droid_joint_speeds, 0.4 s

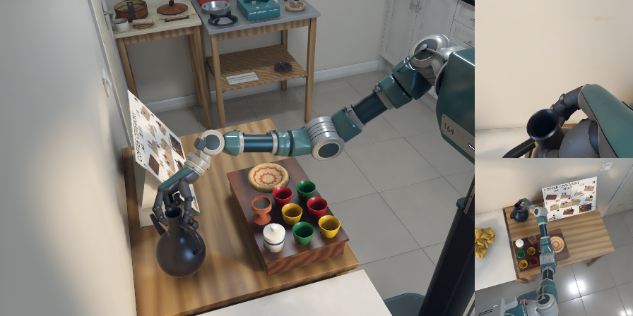R joints 44 13 -1 56 53 -56 15, 765 -149 1055, 18 77 -61, 97 -23 0, 33, tips 13 21 124, 23 68 125, 6 69 126, -10 42 56, -22 41 51. Torso joints 848. Base. Camera 775 615 1836, -19 -76 -63, -96 28 -6

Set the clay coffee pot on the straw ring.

[-0.31, 0.24, 0.14, 0.79, -0.15, -0.29, 0.54, 0.81, 0.000, 0.000, 0.000, 0.000, 0.000, 0.000, 0.000, 0.000, 0.000, 0.000, 0.000, 0.000, 0.000, 0.000, 0.000, 0.000, 0.000, 0.000, 0.000]
